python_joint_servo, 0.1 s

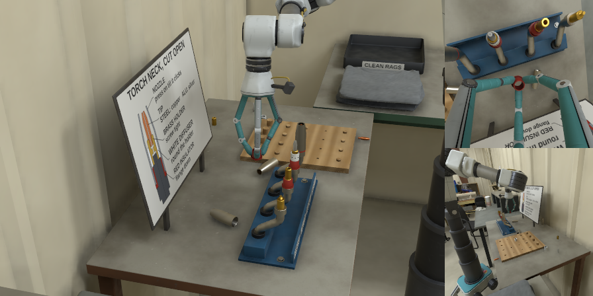R joints 54 55 -72 127 66 -82 54, 468 -158 166, 7 17 -98, 97 24 11, 17, tips 0 -15 199, 12 7 199, -14 7 199. Torso joints 502. Base. Camera 831 1052 869, -20 -86 -48, -97 24 -2
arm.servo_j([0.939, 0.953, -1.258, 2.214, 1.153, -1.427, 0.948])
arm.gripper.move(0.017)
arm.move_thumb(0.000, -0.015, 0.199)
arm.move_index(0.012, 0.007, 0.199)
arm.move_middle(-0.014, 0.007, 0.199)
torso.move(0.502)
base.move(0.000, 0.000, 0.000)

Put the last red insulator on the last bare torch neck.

arm.servo_j([0.983, 0.769, -1.282, 2.199, 1.121, -1.529, 1.091])
arm.gripper.move(0.002)
arm.move_thumb(0.000, -0.005, 0.196)
arm.move_index(-0.001, -0.001, 0.194)
arm.move_middle(0.000, -0.001, 0.193)
